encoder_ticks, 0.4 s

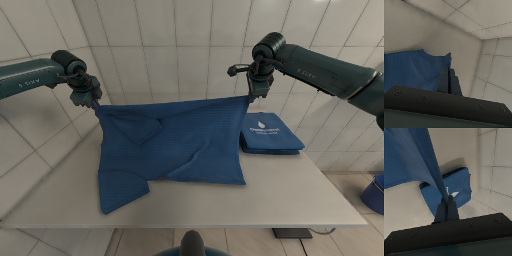R joints 100 35 -83 80 -111 90 -44, 625 -232 1075, 47 -16 -87, 88 -2 48, 4. L joints 108 49 -104 73 -104 74 -63, 636 404 1038, 45 25 -86, 89 -4 46, 3. Torso joints 358. Base. Head 0 36. Camera 117 0 1302, 81 0 -59, 0 -100 0
3183,2450,1107,2958,784,3075,1549,4,3273,2607,869,2880,866,2892,1332,3,358,0,0,2048,2049,2458

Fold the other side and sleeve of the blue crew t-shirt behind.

3163,2418,1098,2900,753,3024,1536,2,3235,2586,872,2828,847,2824,1329,1,358,0,0,2048,2050,2458
